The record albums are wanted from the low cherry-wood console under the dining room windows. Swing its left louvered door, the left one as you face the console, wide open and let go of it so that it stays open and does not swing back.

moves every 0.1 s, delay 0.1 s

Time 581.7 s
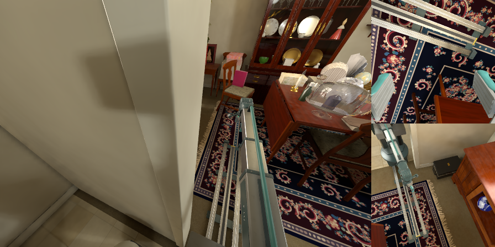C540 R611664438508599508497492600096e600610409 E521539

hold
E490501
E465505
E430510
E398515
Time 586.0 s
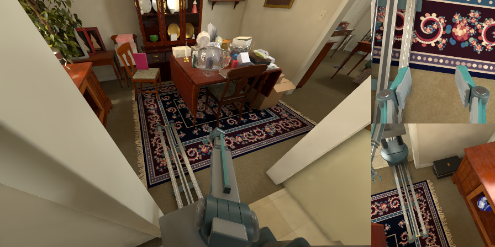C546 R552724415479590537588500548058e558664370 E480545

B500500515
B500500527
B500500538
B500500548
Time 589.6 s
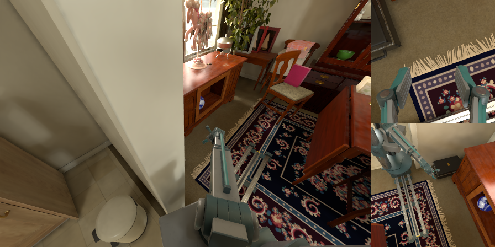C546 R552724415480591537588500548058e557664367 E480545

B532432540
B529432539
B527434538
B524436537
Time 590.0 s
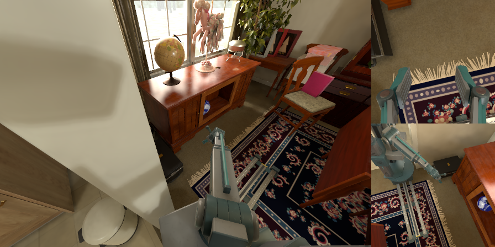C545 R551724415480590537588500548058e556664368 E480545

B520439535
B518443532
B515448529
B512453526
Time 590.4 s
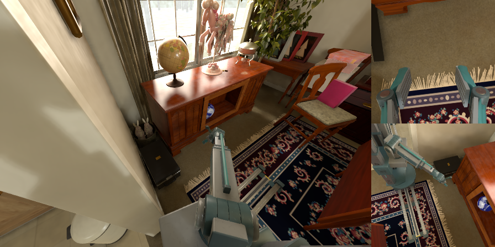C546 R552724415480591537588500548058e557664368 E480545

B509460523
B507467519
B505475514
B504482510
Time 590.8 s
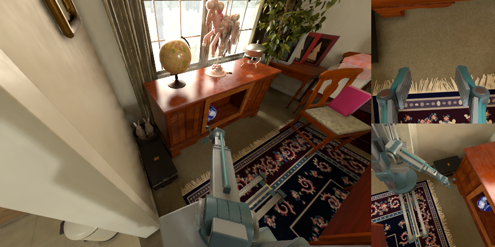C545 R551724415479590537588500548058e557664370 E480545

B502490505
hold
hold
hold
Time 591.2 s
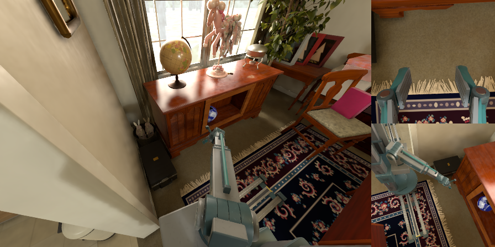C545 R551724415479590537588500548058e558664371 E480545

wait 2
R500499500
R500494500e500494500
R500485500e500485500
R500476500e500476500
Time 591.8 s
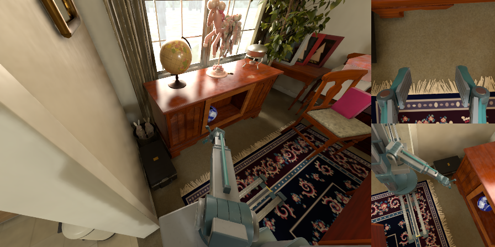C546 R551723415479590537588500548058e558664370 E480545

R500468500e500468500
R500464500e500465500
R500468500e499468499
R500470500e500470500
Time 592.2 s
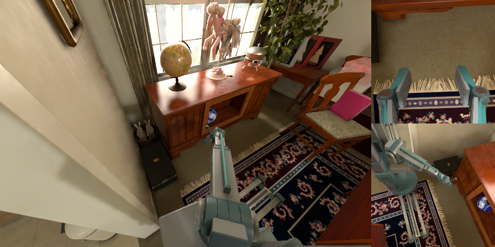C546 R551723415479590537588500548058e558663370 E480545

R500470500e500470500
R500470500e500470500
R500471500e500471500
R500473500e500472500
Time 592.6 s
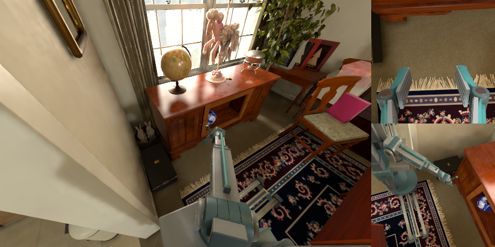C546 R551722415479590537588500548058e558663370 E480545

R500476500e500475500
R500482500
hold
hold
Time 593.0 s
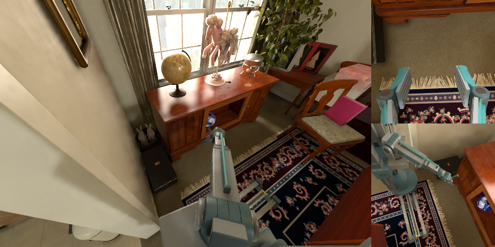C545 R551723415479590537588500548058e558664370 E480545

hold
hold
hold
hold
